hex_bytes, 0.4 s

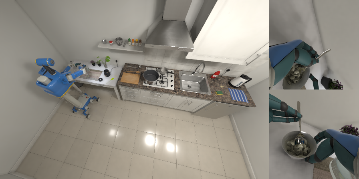R -1256 1542 1605, -24 94 25, 39 -15 91, 63, tips 15 8 125, 24 85 125, 6 86 126. L -1337 1476 1686, 89 3 46, 31 -78 -55, 0, tips 15 -41 124, 24 -53 125, 7 -52 125. Base. Camera 1569, -2 85 53, 100 2 0

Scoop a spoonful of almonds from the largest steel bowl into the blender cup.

8008008008008008005918008008008008008008008008007DB8007E194683E7B2FFF800800800800800800800800800800800800
